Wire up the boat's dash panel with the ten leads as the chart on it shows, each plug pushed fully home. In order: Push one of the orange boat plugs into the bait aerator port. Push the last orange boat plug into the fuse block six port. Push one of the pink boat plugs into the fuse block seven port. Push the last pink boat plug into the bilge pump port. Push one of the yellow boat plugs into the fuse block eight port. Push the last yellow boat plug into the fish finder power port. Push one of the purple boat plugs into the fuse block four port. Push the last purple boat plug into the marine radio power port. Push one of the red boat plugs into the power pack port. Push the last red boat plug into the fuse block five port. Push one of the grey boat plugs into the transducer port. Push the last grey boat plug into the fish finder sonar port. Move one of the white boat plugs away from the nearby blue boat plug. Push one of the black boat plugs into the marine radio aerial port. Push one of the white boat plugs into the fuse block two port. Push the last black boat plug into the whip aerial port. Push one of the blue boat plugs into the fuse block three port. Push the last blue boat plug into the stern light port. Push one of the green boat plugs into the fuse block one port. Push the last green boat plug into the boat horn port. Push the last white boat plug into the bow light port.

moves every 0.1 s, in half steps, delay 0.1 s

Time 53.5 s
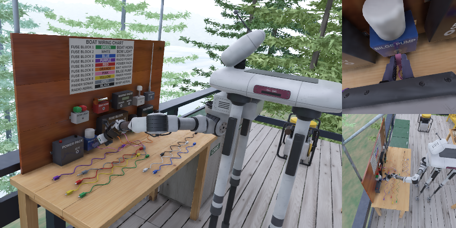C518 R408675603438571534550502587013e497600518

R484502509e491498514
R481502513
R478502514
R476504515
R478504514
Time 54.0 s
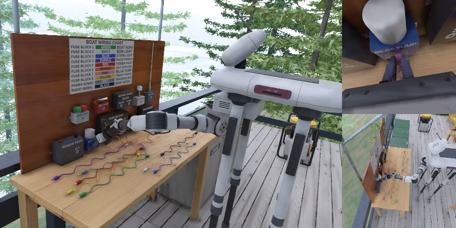C518 R406675604439571534550502587013e495599521

R476504515
hold
hold
R484502511
R489502507
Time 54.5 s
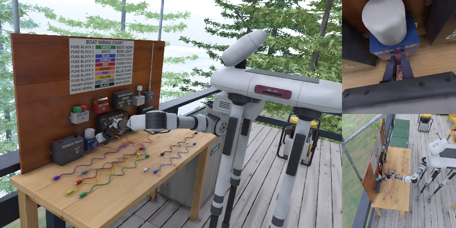C518 R406675604439572534550502587013e495598521

R497500503
R502498501
hold
hold
R501498503502502501513
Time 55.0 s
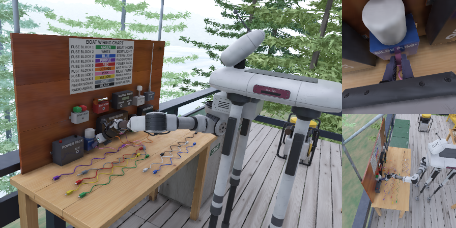C518 R406675604438571534550502587013e496599520

hold
R502498501
hold
hold
hold
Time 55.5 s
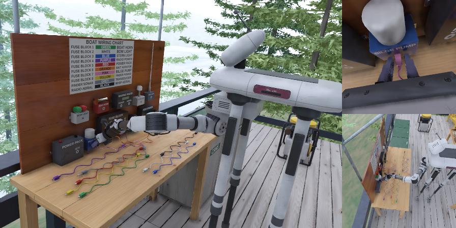C518 R406675604438571535551502586026e496599520

R503498499
R511484493
R522464486500498500500e516468484
R530444472500488500500e529456472
R537434460500476500500
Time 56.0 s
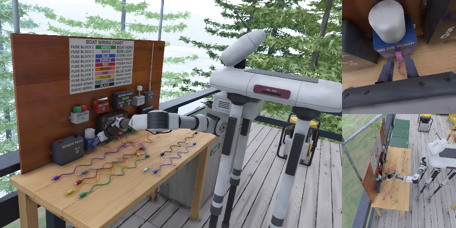C518 R409670602438570534550501587026e498596518

R532444437500468500500
R524460417500464500500
R511484405500460500500
R502502401500460500500e529498470
R496514399500460500500e523504476
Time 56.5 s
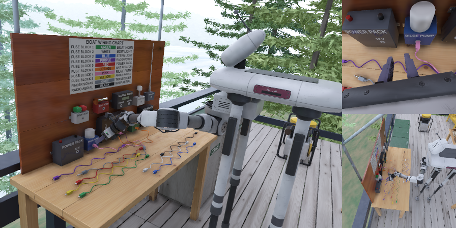C518 R416660583430570514521501598026e508590507

R494518399500462500500e524510474
R494520399500462500500e521516475
R492520398500460500500e517514480
R492518398500460500500e513512486
R494520399500460500500
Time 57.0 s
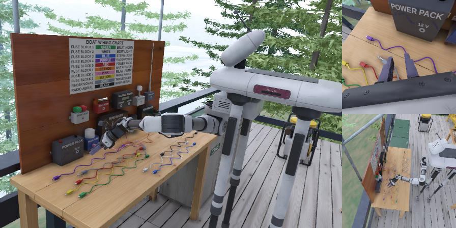C518 R414664557429570490486500599026e513592501

R496520399500460500500
R495520401500462500500
R495518401500462500500
R496518399500460500500e504510495
R497518402500460500500
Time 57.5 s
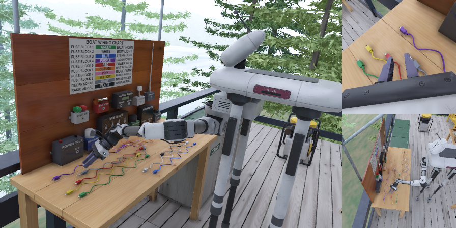C518 R413669530437570466453500588026e516597498

R497518408500462500500
R500516426500466500500
R501510448500472500500
R501504473498484499500
hold
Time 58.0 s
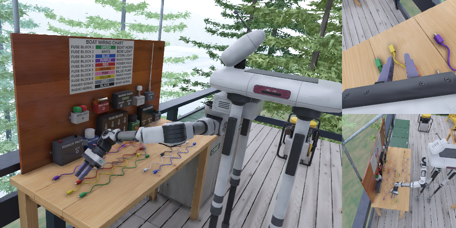C518 R413673511450570449428500570026e515601498

hold
hold
R492506485499490502496
R485512470500480500500
R481518462500476500500
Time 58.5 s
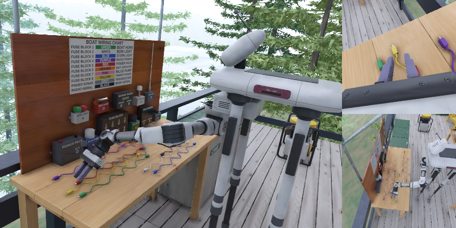C518 R412674508452570446425500566026e514601499

R483520463500476500500
R486524466500476500500
R489528469500478500500
R490536480500486500500
R494538487
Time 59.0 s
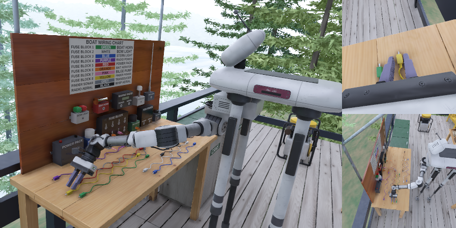C518 R408681499465570438413500549022e507609505

R497526495
hold
hold
hold
R498500499500500500478
hold
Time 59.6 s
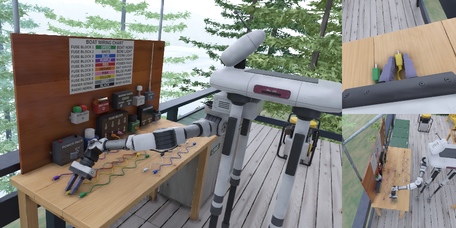C518 R408685498465570438413500549022e507611505

hold
hold
hold
hold
R499490502500506500500
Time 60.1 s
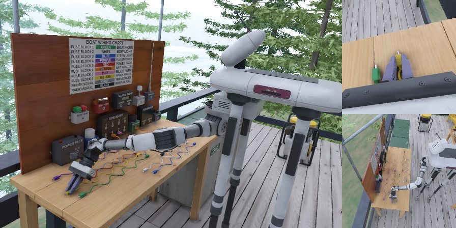C518 R407685498465570438413500549013e507611505

R499474502500516500500
R499452508500524500500
R503436522500528500500
R511436548500528500500
R522450579500528500500e524454485
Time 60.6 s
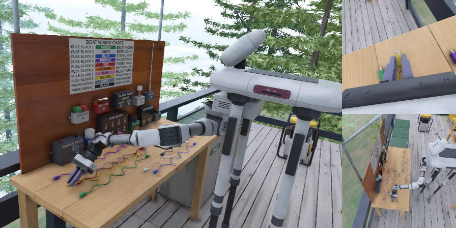C518 R408674502455570444422500563013e511605501

R529468603500528500500e515458494
R534482611500528500500
R536492613501528498500
R536492613501528498500
R534494613500528500500
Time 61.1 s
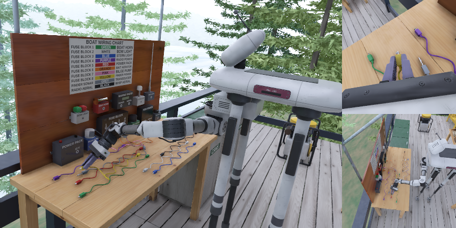C518 R416667529443570458441500581013e515596499

R534494613500526500500
R536492613500526500500e481488519
R536492613500528500500e476486526
R535494615501528498500
R536496613501528498500
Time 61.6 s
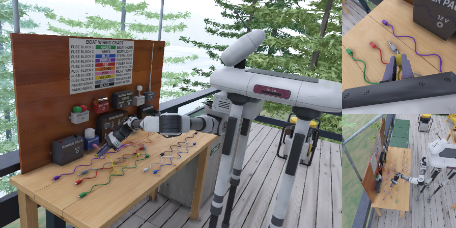C518 R425665558434570473463500593013e511593503

R536496613500528500500
R537498616500528500500e467498535
R537500616500528500500e461502546
R538502614500528500500e461506548
R538506614500528500500e460510550
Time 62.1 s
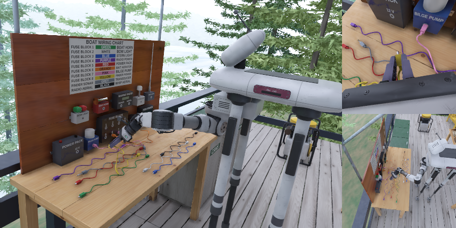C518 R434665589429570490487501599013e502593512

R538508614501528498500e461508559
R538508614501528498500e462510563
R538506614500528500500e462514561
R538506614500528500500e464514564
R538508614500528500500e466514569
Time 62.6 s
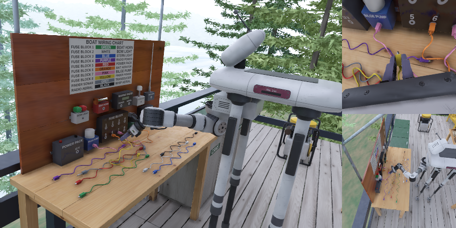C518 R445666621430570509514501599013e490597531

R539508615500528500500e469512572
R539506615503528499500e474510578
R535508615503526499500
R526512616500528500500
R508518606500528500500
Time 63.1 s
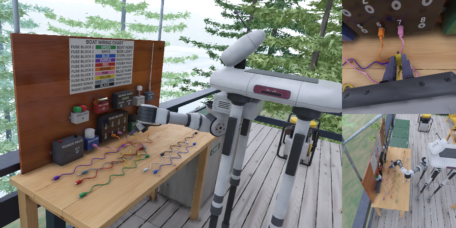C518 R453668648434571525535500594013e484599546

R486522584500528500500e490516547
R473522556502520501500e495512528
R470516532502510501500
R476512515
hold
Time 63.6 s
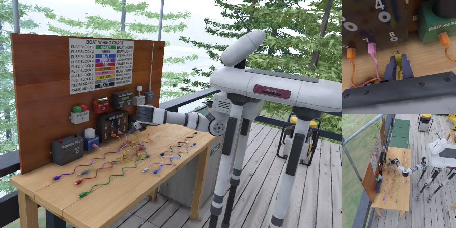C518 R449673665439570536551501586013e482603559

hold
hold
hold
R483494507
R468488514
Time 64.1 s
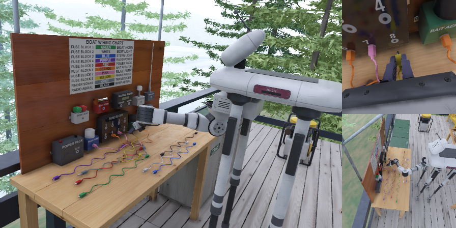C518 R448674666439570536551501586013e482604559

R469490517
R479498512
R487500508
R487500506
R489502509503502499500
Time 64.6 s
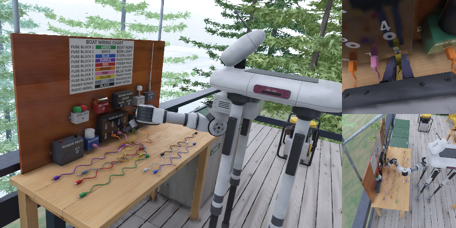C518 R442672669438571535550501586013e481604562

R487502508
R484502509
R481504513
R481504513
R478504514
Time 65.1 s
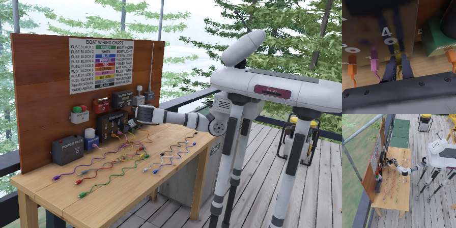C518 R440672669440571536551500586013e481604563

R478504514501500503500
hold
hold
R484504509e500498506
R490502505
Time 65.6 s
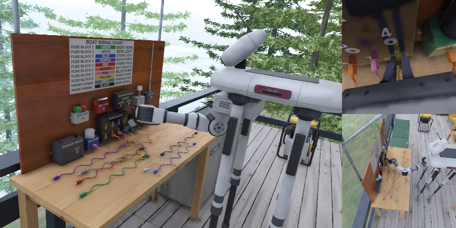C518 R440672669440572535551500586013e481604563

R497500503
R503500499
hold
hold
hold
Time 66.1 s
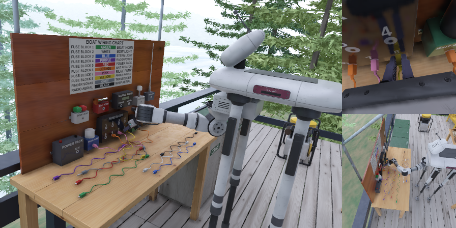C518 R440672669439570536551500586013e481604562

hold
R503500499500500500513
hold
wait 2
R506490496
R516474491
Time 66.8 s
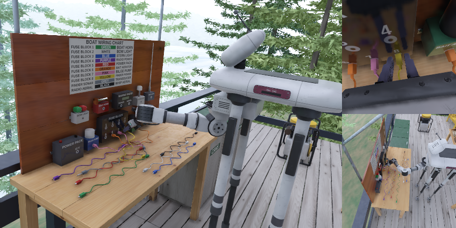C518 R441672669439570536551500586026e481604562

R527454484500506500500
R538440475500518500500
R543440462500528500500e519446426
R543452447500534500500e527446414
R541472434500536500500
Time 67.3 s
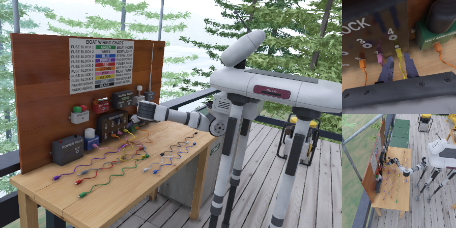C518 R448661664443570543560500580026e484595552

R534492423498536499500
R528508419499536497500
R523518419501536498500e550468414
R521522418500536500500e552474421
R522524417500536500500e552492421
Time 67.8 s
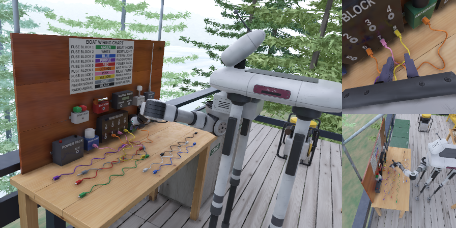C518 R457659645459571558582500557026e494586527

R522524421501536498500e550490433
R520520429501532498500e544482450
R516518434500530500500e540526444
R519520431498532499500e549580417
R524524422500536500500
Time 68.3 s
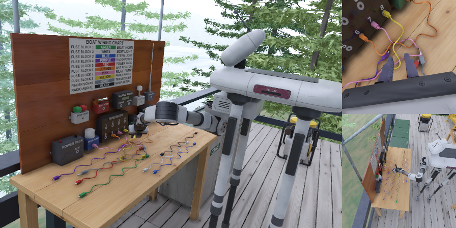C518 R463665623480571568596500528026e510591505

R528522419500538500500
R526520418500538500500
R524520415500538500500
R524522417500538500500
R521520431500536500500
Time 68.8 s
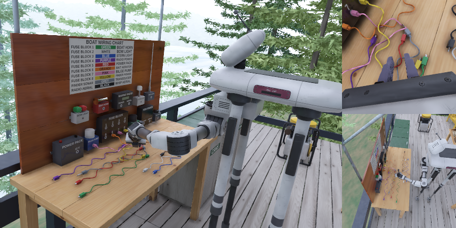C518 R468670604500571571600500500026e523611492

R515516448500530500500
R508508471500518500500
hold
hold
hold
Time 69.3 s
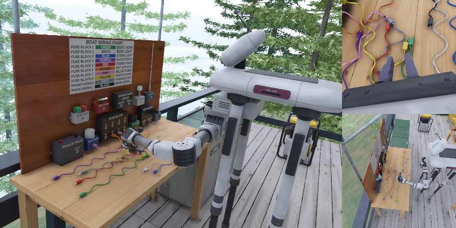C518 R472673592514570570598501480026e528619490

hold
hold
R507506511498512499494
R512510521498524499500
R514512526500528500500
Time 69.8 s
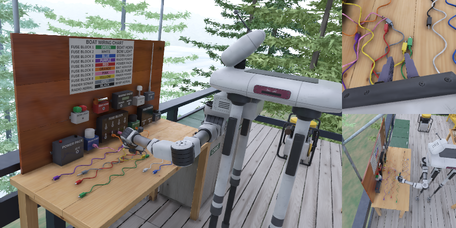C518 R473674594518571568597500474026e526618490

R515512524499528502500
R516516522499528502500
R514520522500528500500
R509526516500528500500
R508528509500526500500
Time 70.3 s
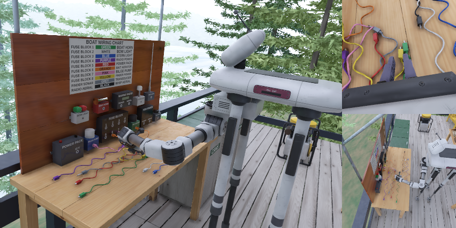C518 R477679600536571560586500448020e515623499

R505530504499516502500
R503528503
R508520513
R517510525
R516506520
